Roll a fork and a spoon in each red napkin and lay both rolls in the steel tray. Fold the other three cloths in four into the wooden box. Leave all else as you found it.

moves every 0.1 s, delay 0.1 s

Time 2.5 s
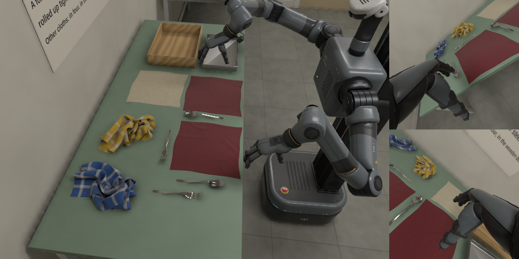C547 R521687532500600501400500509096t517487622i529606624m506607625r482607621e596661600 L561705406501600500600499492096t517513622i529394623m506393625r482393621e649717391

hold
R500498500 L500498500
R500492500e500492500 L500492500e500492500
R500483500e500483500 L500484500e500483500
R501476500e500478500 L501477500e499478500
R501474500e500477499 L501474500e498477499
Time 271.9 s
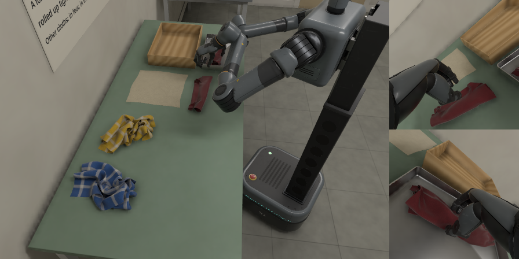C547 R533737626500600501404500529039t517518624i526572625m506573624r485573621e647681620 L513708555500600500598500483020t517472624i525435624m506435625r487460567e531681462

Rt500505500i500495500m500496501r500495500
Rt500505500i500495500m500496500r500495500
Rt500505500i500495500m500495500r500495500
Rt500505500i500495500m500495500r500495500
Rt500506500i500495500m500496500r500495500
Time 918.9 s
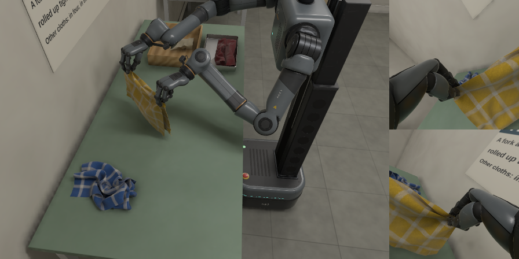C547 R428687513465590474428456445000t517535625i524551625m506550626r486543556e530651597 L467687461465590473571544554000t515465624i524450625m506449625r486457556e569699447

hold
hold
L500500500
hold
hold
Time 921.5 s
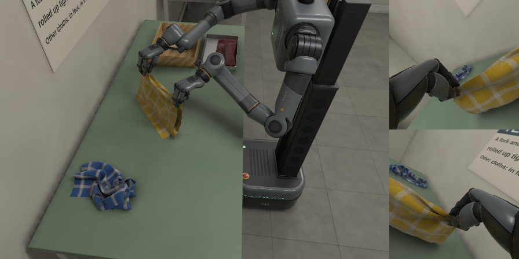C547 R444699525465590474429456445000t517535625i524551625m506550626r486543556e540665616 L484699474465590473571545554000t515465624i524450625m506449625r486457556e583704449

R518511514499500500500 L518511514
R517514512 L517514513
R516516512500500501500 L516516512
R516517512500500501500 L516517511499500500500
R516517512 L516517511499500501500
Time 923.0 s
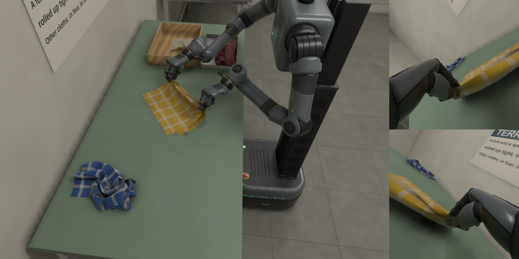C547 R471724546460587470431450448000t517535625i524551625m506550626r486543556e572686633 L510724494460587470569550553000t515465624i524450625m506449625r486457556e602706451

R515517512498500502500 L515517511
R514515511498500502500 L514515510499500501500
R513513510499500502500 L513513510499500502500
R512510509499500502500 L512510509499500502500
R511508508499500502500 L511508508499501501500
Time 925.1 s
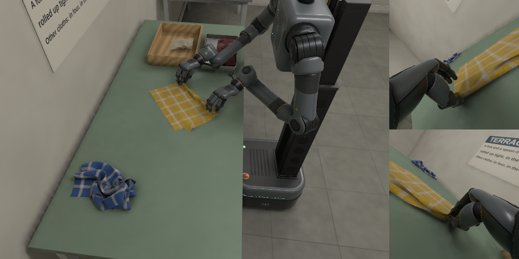C547 R483735554455583466434444450000t517535625i524551625m506550626r486543556e591695633 L523733503463589472571546553046t517485624i526422625m506422625r487459567e609707456

L502497501503500496500
L502497501503500497500
L502496500503500497500
L501496500503500496500
L501497500502500496500
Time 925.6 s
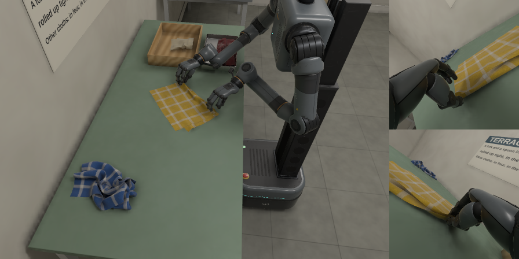C547 R483735554455583466434444450000t517535625i524551625m506550626r486543556e591695633 L525731504470593478574537556046t517485624i526422625m506422625r487459567e610707456

L501498500
hold
hold
L502495498501503498500
L503489496503506496500
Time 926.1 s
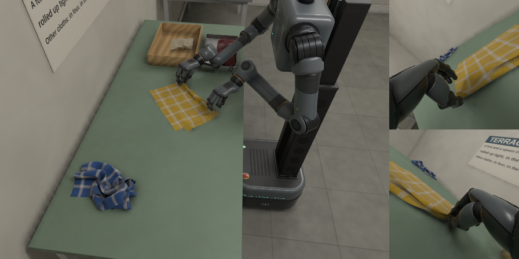C547 R483735554455583466434444450000t517535625i524551625m506550626r486543556e591695633 L525730504473594479575534556046t517485624i526422625m506422625r487459567e611707456

L504482494504510494500
L504478492504514492500
L499481489503516493500
L492487488501517495500e496487472
L485493486499517496500
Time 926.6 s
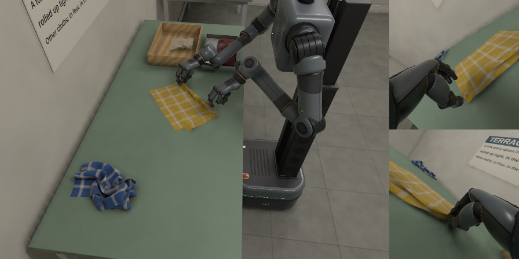C547 R483735554455583466434444450000t517535625i524551625m506550626r486543556e591695633 L526722500480598490588522541046t517485624i526422625m506422625r487459567e613703448

L481497485498518496500
L479499485498518496500
L479498485499518497500
L480498485499517497500
L480499485498517497500e488478473
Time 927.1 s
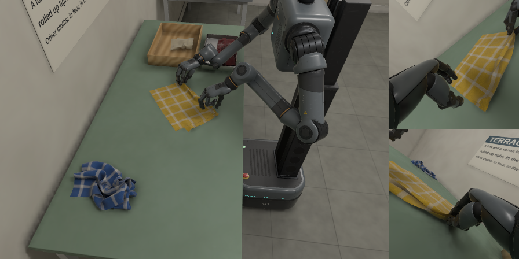C547 R483735554455583466434444450000t517535625i524551625m506550626r486543556e591695633 L517720492485599493598515509046t517485624i526422625m506422625r487459567e608695433

L480499485498518497500
L480499485498518497500
L479498485498518497500
L479499485498517497500
L480501486498517498500
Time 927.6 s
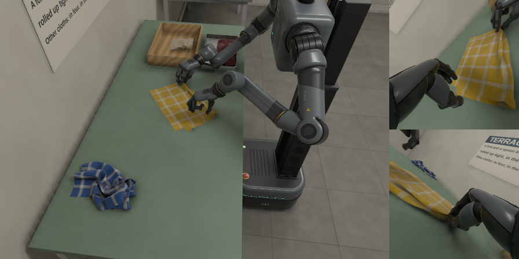C547 R483735554455583466434444450000t517535625i524551625m506550626r486543556e591695632 L505719483490599494595508471046t517485624i526422625m506422625r487459567e598680418

L481503487498518498500
L481506489498518499500
L481510490497517500500
L481512491497517501500
L482513491497518501500
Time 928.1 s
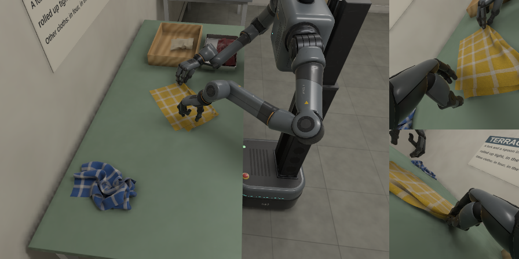C547 R483735554455583466434444450000t517535625i524551625m506550626r486543556e591695632 L495722477490599492583504444046t517485624i526422625m506422625r487459567e591670412

L482512491497518500500
L482512491496517500500
L485509492497514501500
L490506495498510501500
L496503497
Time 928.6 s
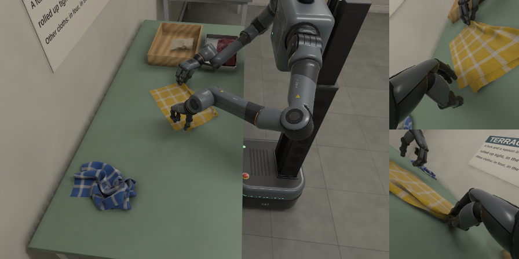C547 R483736554455583466434444450000t517535625i524551625m506550626r486543556e591695632 L485729472486599490560500420046t517485624i526422625m506422625r487459567e579663411

L499501499500501500500
hold
hold
L498504499
L496508498
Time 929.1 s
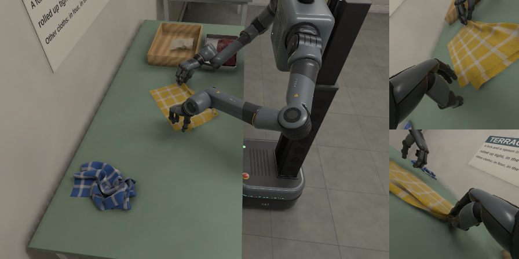C547 R483735554455583466434444450000t517535625i524551625m506550626r486543556e591695632 L484730472486598490558500418046t517485624i526422625m506422625r487459567e578663412

L496509498
L496508498
L497505498
L499502499
hold
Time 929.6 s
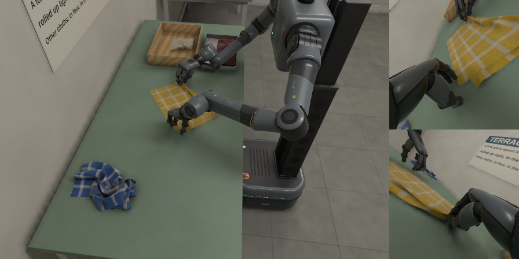C547 R483735554455583466434444450000t517535625i524551625m506550626r486543556e591695632 L482734471486598490558500418046t517485624i526422625m506422625r487459567e577665413

hold
L500502500
L500505500
L500507499
L500509499
L500508500
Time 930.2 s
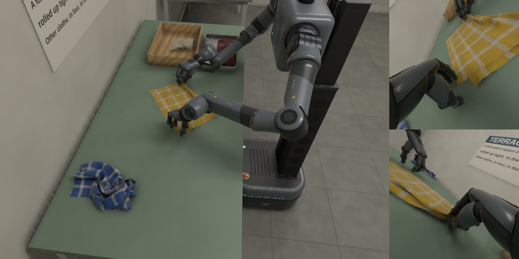C547 R483735554455583466434444450000t517535625i524551625m506550626r486543556e591695632 L482736470486598490558500418046t517485624i526422625m506422625r487459567e577666413

L500505500
L500503499
hold
hold
L502502499
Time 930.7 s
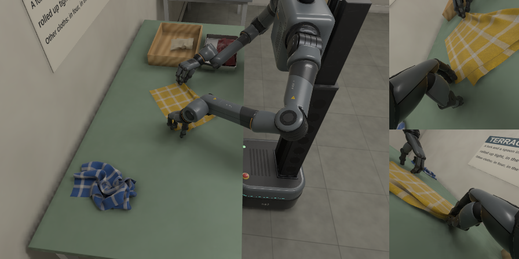C547 R483735554455583466434444450000t517535625i524551625m506550626r486543556e591695632 L482738471485598490558501418046t517485624i526423624m506422625r487459567e577667413

L504502498i500499501
L507502497
L509502496
L509503496i500501500
L509503496
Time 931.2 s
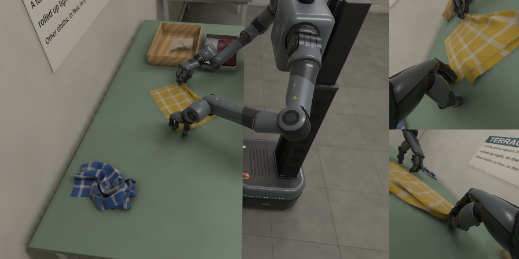C547 R483735554455583466434444450000t517535625i524551625m506550626r486543556e591695632 L485738470485598491558501418047t517485624i527420625m506422625r487459567e579666412

L510503496i500502499
L510503496
L510502497499499499500i500502500
L510502497499498499500i500502500
L510502497500497499500
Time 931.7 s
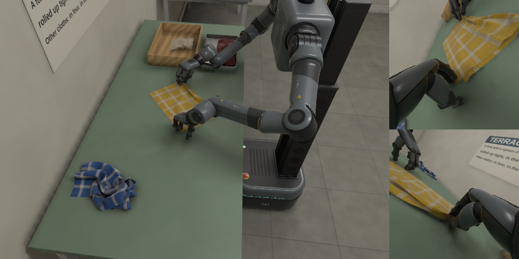C547 R483735554455583466434444450000t517535625i524551625m506550626r486543556e591695632 L489738468485598490558501419047t517485624i526421624m506422625r487459567e583663411

L510502497500497500500i500502500
L510502498499498500500
L509502498499498499500
L508502498
L506502498499499499500
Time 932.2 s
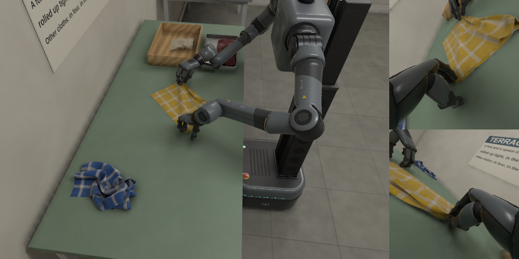C547 R483735554455583466434444450000t517535625i524551625m506550626r486543556e591695632 L494738467486598490562501422046t517485624i526422625m506422625r487459567e588662409

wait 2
L501503499i500502500
hold
Ri499490496 L501502499t500503500i500499500m500497500
R500498500501500499500t501510496i500500499m500502498r500499502 L501497499t500506500i500495500m500494500
R500497501502500497500t500490500i502519502m500520501r500497506 L501492500i501494500
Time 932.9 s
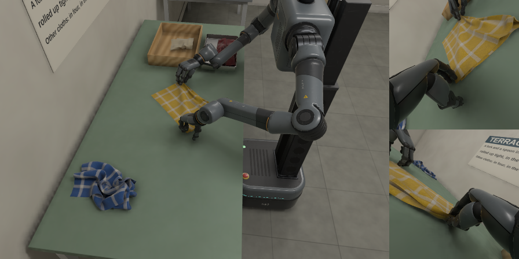C547 R483735554456583466434444450000t517535625i524551625m506550626r486543556e591695632 L496738467486598489563500422049t517486624i526421625m506420625r487459567e589662409

R501496501502500497500t500475499i503527500m500531500r500499507 L500489501500500500500
R501497502503500497500t500473500i502525500m500524500r500500507 L499489502
R501496501503500496500t500483499i502517498m500516498r500500505 L498489503
R501498501503500496500t500489499 L497489503501500499500
R501498501503500496500t500492499 L496490503502501498500
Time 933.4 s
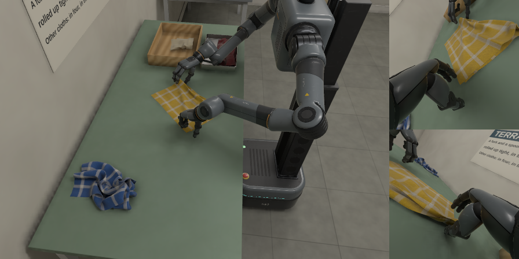C547 R484733555461588471430452447055t517512624i527583625m506583624r487541566e586689638 L495732467487599490563500422058t516490624i527416625m506416625r487459567e588658408

R500497502503500496500t500494499m500501500 L496490504502501498500
R501496502503500496500t500499500e486483511 L496491504502501497500
R501495501502499496500t500502500e486483510 L496490505502501497500
R500495501502499496500t500503501e488484508 L496491505502501498500
R500496501503500496500e489485506 L495491505501501498500
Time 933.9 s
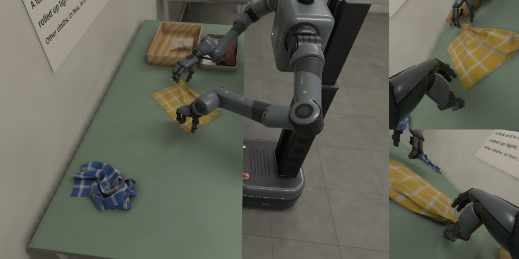C547 R484732556468591475427460445059t517508623i527584624m506584624r487541566e579681643 L493726470491599494561501421058t516491624i527416625m506416625r487459567e584656408

R501496502503500496500 L495492504501501497500
R501496502503500496500 L496492505502501498500
L497495503
L499498501
hold
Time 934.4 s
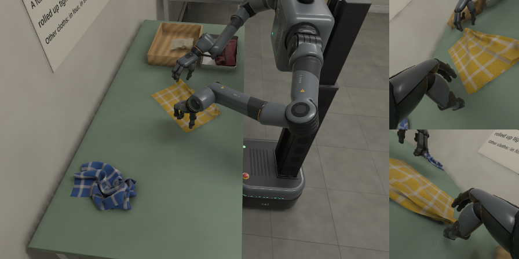C547 R485730557473594479425466443058t517509624i527584624m506584624r487541566e575675644 L491723472494600496560500420058t516491624i527416625m506416625r487459567e581655408

hold
R501496500501503499500 L497499504501500499500
R501492500502507497500 L492498509501501498500
R502487499503511495500 L488496513501501498500
R503483499503514494500 L485495517502502497500
R504483499503515494500 L485495519502502497500
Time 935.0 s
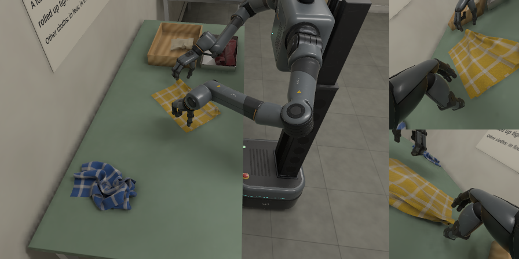C547 R485726557476596485417471452058t517509624i527584624m506584624r487541566e574676644 L487722476496600497560500420058t516491624i527416625m506416625r487459567e575660411

R505485498503515494500 L485495519502502498500
R507489495502516494500 L488496516502501498500
R509493491500516495500 L491497514502501498500
R510496489499516497500e494515485 L494499512
R511498488498517497500e494516483 L495499512501501499500
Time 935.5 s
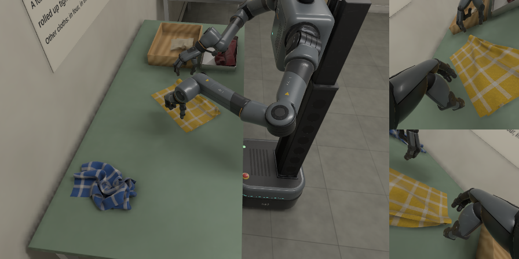C547 R489720555483598493404482478058t517509624i527584624m506584624r487541566e571681638 L481720485501600501557500418058t516491624i527416625m506416625r487459567e567665416

R511499487498517497500 L496500511501501498500
R511499487498516497500 L496500511501501498500
R511500488498516496500 L495500511501501499500
R512500488498516496500 L495500512501501499500
R512499488499516497500 L496500512501501499500
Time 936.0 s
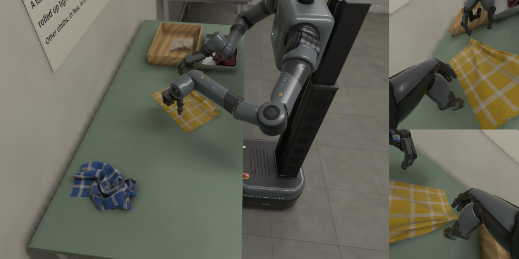C547 R495720548487599494401487510058t517509624i527584624m506584624r487541566e569690626 L478721492504600503555500417058t516491624i527416625m506416625r487459567e561668420

R511499488499516497500 L496500511501501499500
R510500488498517496500 L495499511501501499500
R510500487498517496500e495510473 L495499512501502498500
R510501487498516498500e495508474 L495501511502501498500
R509502486498516499500 L495501511502501499500
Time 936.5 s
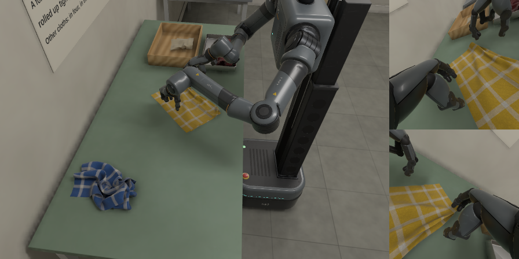C547 R501719541491599494409494540058t517509624i527584624m506584624r487541566e567696612 L476720498507600504553500415058t516491624i527416625m506416625r487459567e556670424

R508503486498517499500 L496501510501501499500
R508503486498517500500 L496501510502501499500
R507504486498516500500 L496502510502500499500
R506504486498515500500e511511466 L496502510502500499500
R505502488498513500500e522515461 L496501508
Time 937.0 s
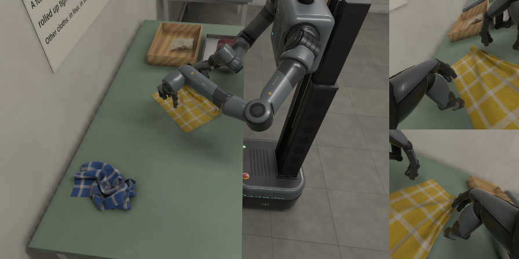C547 R505721534489599493426497567058t517509624i527584624m506584624r487541566e569702595 L473721504510599508552502415058t516491624i527416625m506416625r487459567e553672428

R505502492498510500500e527514464 L497501506501501499500
Re518508479
R501501499 L500500501500500500500
R500500501501500500500
hold
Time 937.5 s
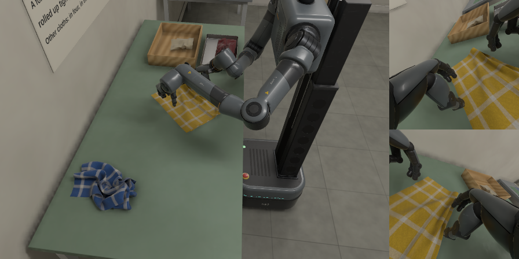C547 R507722531488599492434498575058t517509624i527584624m506584624r487541566e576706586 L473722506511599509551502414058t516491624i527416625m506416625r487459567e552672430

R500500500500500500500
hold
L500499500
hold
L499499500
hold
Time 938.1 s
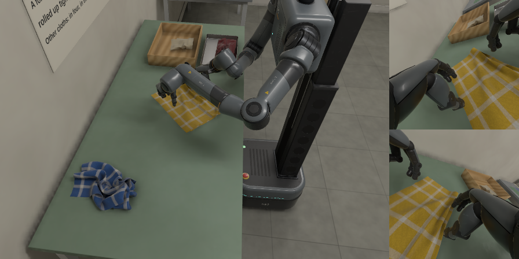C547 R507722531489599492434498575058t517509624i527584624m506584624r487541566e576706586 L472722506511599509552502414058t516491624i527416625m506416625r487459567e552672430

L500499500
hold
hold
R498504499 L501504501
R497508499 L502508502
R495512498 L503513503
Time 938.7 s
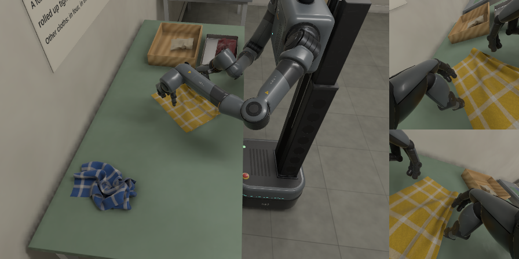C547 R507722531489599492434498575058t517509624i527584624m506584624r487541566e576706586 L472722506511599509552502414058t516491624i527416625m506416625r487459567e552672430

R494515497 L504515503500500501500
R493517497501500500500 L505517504
R493516497 L504517504
R494513498 L503514503
R496509499 L502510502
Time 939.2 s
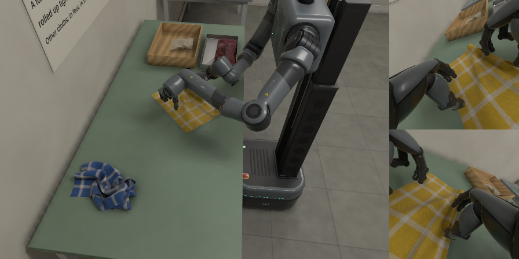C547 R503731529489599493434498575058t517509624i527584624m506584624r487541566e576706585 L474731508510599509552502414058t516491624i527416625m506416625r487459567e553676431

R498505499
L501501501
hold
hold
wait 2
R500502500 L500503500
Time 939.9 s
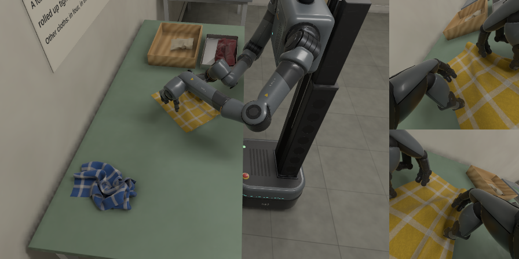C547 R502733529489599493434498575058t517509624i527584624m506584624r487541566e576706584 L475733508510599509552502414058t516491624i527416625m506416625r487459567e553677432

R500504500 L500506500
R501505500 L500508500
R501505500 L500508500
R500505500 L501507500
R500505500 L500507500
